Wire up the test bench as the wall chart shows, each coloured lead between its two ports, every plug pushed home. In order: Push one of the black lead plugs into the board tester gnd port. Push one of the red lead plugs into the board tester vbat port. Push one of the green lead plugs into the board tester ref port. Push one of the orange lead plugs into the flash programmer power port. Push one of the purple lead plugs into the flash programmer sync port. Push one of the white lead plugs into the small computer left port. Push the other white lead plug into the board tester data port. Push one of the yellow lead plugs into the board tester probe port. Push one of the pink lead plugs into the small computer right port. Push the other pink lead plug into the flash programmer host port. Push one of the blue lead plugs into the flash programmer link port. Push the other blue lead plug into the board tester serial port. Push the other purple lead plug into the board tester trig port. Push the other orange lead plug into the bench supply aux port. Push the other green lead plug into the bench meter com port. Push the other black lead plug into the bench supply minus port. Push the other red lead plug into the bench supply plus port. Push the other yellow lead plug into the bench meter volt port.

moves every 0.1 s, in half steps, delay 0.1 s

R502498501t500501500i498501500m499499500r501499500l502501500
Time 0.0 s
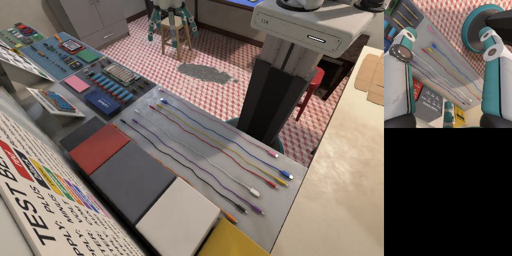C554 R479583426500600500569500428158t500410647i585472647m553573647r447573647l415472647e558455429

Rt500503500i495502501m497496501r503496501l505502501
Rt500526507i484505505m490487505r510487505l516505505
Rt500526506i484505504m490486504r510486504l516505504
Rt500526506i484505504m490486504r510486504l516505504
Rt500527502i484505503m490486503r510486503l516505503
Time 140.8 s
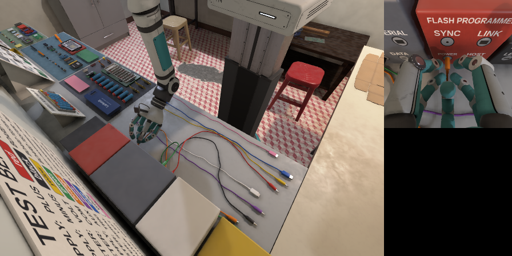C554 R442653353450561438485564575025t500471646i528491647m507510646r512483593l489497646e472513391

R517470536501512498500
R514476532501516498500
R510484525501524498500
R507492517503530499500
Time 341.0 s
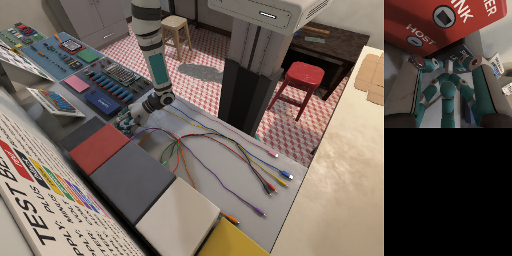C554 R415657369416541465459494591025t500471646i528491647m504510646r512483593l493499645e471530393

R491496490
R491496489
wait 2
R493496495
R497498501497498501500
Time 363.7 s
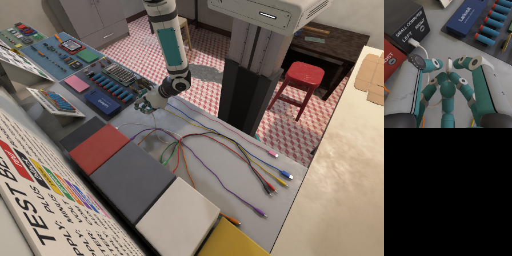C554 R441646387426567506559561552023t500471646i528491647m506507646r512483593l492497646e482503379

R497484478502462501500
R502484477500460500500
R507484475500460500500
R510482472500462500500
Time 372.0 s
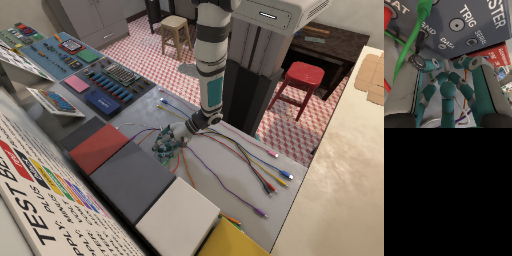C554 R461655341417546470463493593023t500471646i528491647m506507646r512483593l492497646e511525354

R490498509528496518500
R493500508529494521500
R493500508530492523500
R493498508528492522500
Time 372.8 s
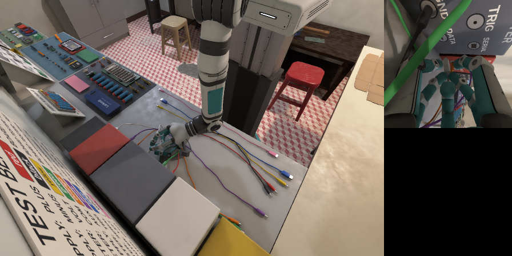C554 R457655343408532477463450579023t500471646i528491647m506507646r512483593l492497646e513533354

hold
hold
Rt500505502
hold
Rt500506501
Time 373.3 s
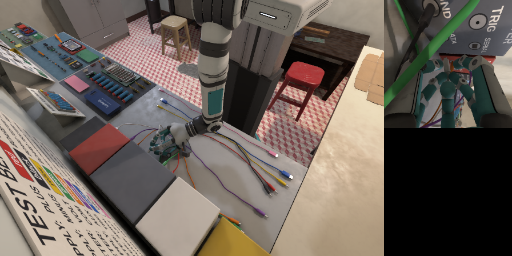C554 R457655343408532477463449578022t500473648i528491647m506507646r512483593l492497646e513533354

Rt500507499
hold
Rt500504499
hold
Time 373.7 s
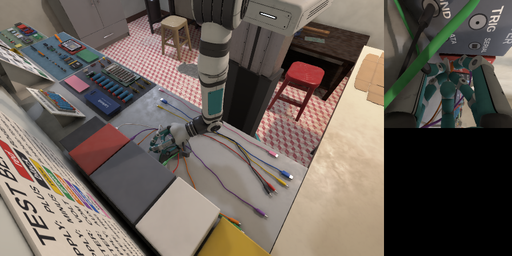C554 R457655343408531477463449578017t500481647i528491647m506507646r512483593l492497646e513533354

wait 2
R501498503496502499500
R503496499489504494500
R504496495481506489500
R506498494476508485500
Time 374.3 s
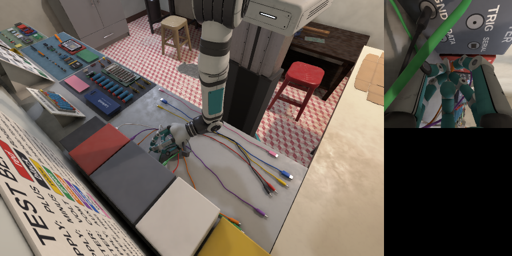C554 R458654343408533477464455581016t500482647i528491647m506507646r512483593l492497646e513533354

R508500494472508484500
R509498493469508485500
R508498490473508486500
R508500490477506488500
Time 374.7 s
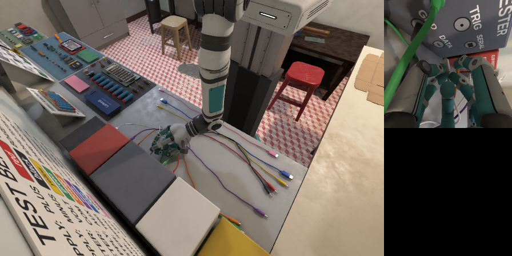C554 R459655341411538475465477591016t500482647i528491647m506507646r512483593l492497646e514529353

R508502488480504491500
R509502486483504494500
R510502484486504497500
R509502486486502497500
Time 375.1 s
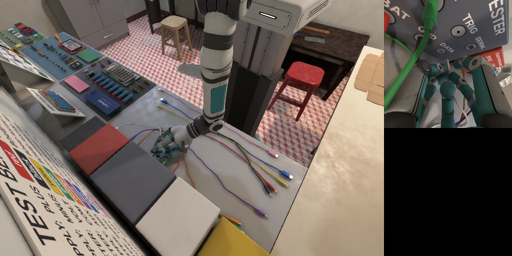C554 R461656337413540473467492594016t500482647i528491647m506507646r512483593l492497646e515528352

R508502490489502496500
R504500495492502497500
hold
hold
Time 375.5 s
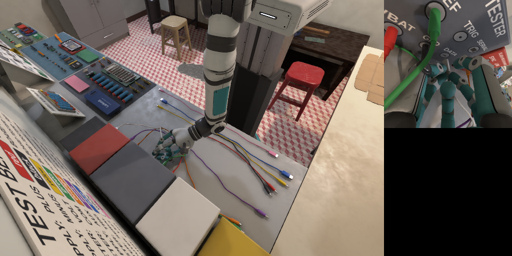C554 R463656335413540471468499595016t500482647i528491647m506507646r512483593l492497646e516529352

R501498503
hold
R500498500
R498500499
R496500499
R495498496l505503498
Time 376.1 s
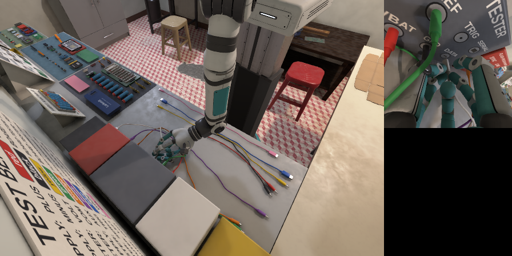C554 R463656335413540471468499595016t500482647i528491647m506507646r512483593l492497646e517529352

R495498496l506504497
R497498497
R496498499
R496498499l506503496
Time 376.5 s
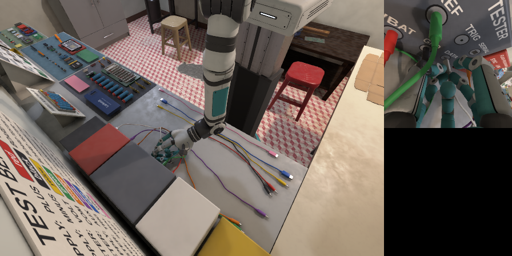C554 R462656334413540471468499595017t500482647i528491647m506508647r512483593l493498646e516529352

R498500499l506502496
R499502497l507501496
Rl507500496
R496500499
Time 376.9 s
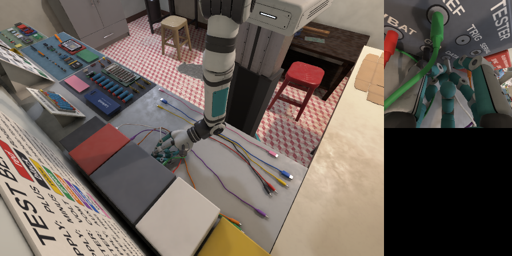C554 R462657333413540471468499595017t500482647i528491647m506508647r512483593l493499646e516530352

Rl508499496
Rl508498496
hold
hold
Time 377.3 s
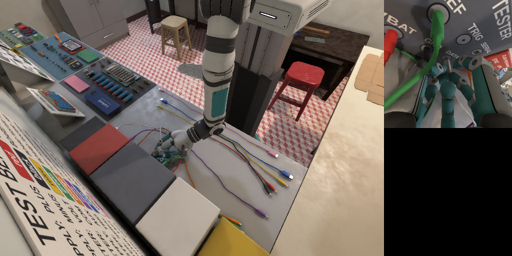C554 R462657334413540472468499595017t500482647i528491647m506507646r512483593l494498646e516530352

R499498497490500492500l508498496
R498498499480498485500
R496496501477498481500m496497498
R496496499477498479500m494497498l507499496
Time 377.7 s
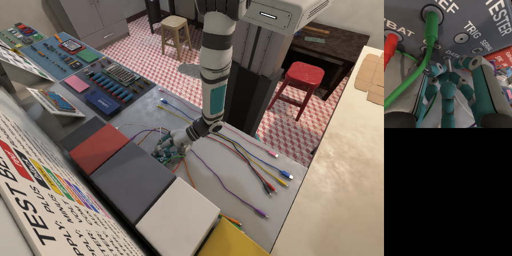C554 R462657334416544467468509594016t500482647i528491647m506506646r512483593l494497646e514529353

R496498499477500479500m494498499
R496498499476500479500m493499498l507500496
R496496499476498479500m492498497l507501496
R496496501477498479500m491497496l508502495
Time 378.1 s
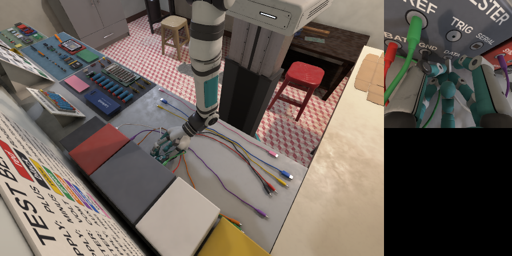C554 R462658333424551459471529591015t500482647i528491647m504506647r512483593l493497646e508525355

R496496501477498479500m492496495l509501495
R496496501477498479500
R496496501476498479500m494495496l504500498
R496496501477498479500m495495496
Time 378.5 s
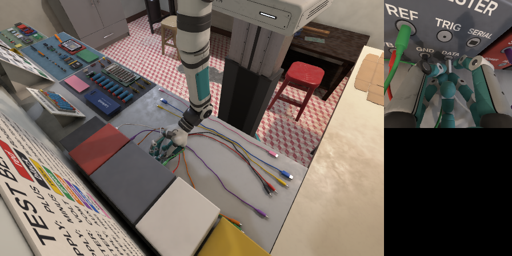C554 R462658333432555450476547585015t500482647i528491647m503507646r512483593l492498646e501522359

R496496501486498487500m495494495
Rm496493496l503500499
Rm497492495
Rm497492495l502500499
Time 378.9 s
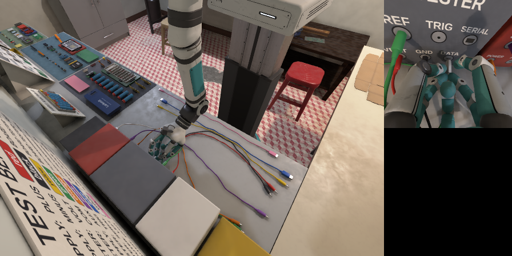C554 R462657334437556445479556580015t500482647i528491647m504506646r512483593l492498646e497521362

Rm498492495
hold
Rm497492495
hold
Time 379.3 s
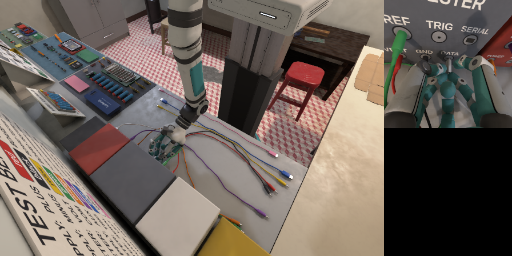C554 R462657334438556445479556580015t500482647i528491647m504505646r512483593l493497646e497521362

R497496501495498496500
R496496505490496492500m496493495
R496498505490498492500
R497498503m495494495
